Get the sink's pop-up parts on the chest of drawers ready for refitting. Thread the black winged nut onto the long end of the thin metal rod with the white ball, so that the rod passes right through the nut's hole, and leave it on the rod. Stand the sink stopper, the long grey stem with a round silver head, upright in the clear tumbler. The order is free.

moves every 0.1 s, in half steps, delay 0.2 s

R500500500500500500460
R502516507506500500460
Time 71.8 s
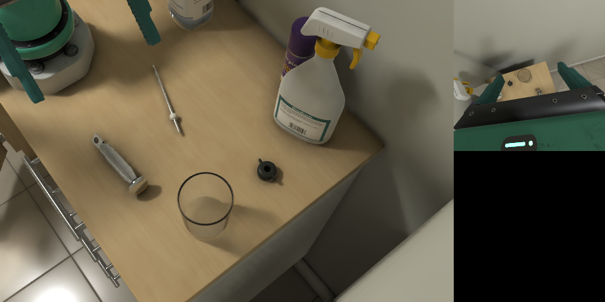C563 R471598320540570441416502445110

R507540517513502501460
R513574533526502504500
R517604547534504506500
R521626558540506509500
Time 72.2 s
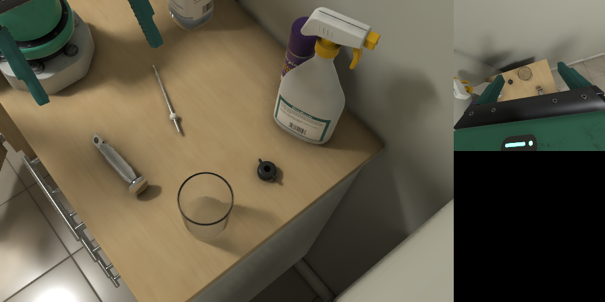C563 R472603322540574445416505446110

R521636564543508512460
R522638565543508514460
R523638568544508517464
R523636568541508520500
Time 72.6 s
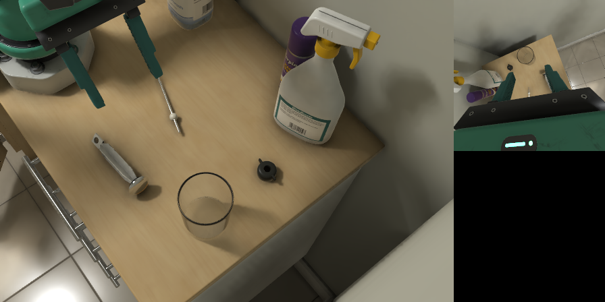C563 R475622330534585461414512451051

R521636567537508522500
R520636565535508523500
R520634565533510526500
R520632565531510528500
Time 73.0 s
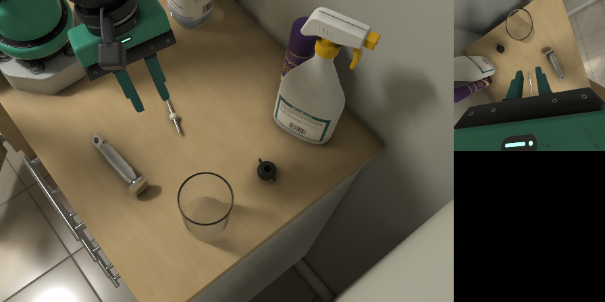C563 R478645341522596480410512458026

R519630563527508529500
R514614550520506523500
R508590531511504515500
R504560514505502507500
